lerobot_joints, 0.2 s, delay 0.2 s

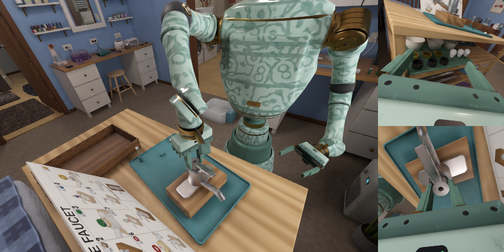R joints 116 1 -146 67 156 -63 173, 565 -93 153, 0 1 -100, 89 -46 0, 31. L joints -32 18 1 92 -58 59 -148, 269 211 -26, 74 -67 -7, -67 -74 6, 110. Torso joints 352. Base. Camera 867 88 567, -67 -42 -61, -47 88 -8
{"right_j1.pos": 115.7, "right_j2.pos": 1.4, "right_j3.pos": -146.2, "right_j4.pos": 67.2, "right_j5.pos": 156.4, "right_j6.pos": -62.8, "right_j7.pos": 172.5, "right_grip.pos": 28, "left_j1.pos": -31.9, "left_j2.pos": 18.2, "left_j3.pos": 0.8, "left_j4.pos": 91.9, "left_j5.pos": -58.1, "left_j6.pos": 58.8, "left_j7.pos": -147.6, "left_grip.pos": 100, "t1.pos": 352.2, "forward.pos": 0.0, "left.pos": 0.0, "turn_left.pos": 0.0}

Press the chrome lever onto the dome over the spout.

{"right_j1.pos": 116.0, "right_j2.pos": 1.7, "right_j3.pos": -146.5, "right_j4.pos": 68.5, "right_j5.pos": 155.6, "right_j6.pos": -61.6, "right_j7.pos": 172.7, "right_grip.pos": 21, "left_j1.pos": -31.9, "left_j2.pos": 18.1, "left_j3.pos": 0.7, "left_j4.pos": 92.0, "left_j5.pos": -58.1, "left_j6.pos": 58.7, "left_j7.pos": -147.5, "left_grip.pos": 100, "t1.pos": 352.1, "forward.pos": 0.0, "left.pos": -0.2, "turn_left.pos": 0.0}
